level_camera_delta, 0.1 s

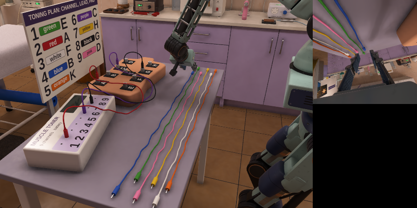R 157 486 1227, 30 60 74, -93 0 38, 40. Base. Camera 549, 0 49 87, 100 1 0

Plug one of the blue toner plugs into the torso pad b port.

R503511499503496499500 B500500500
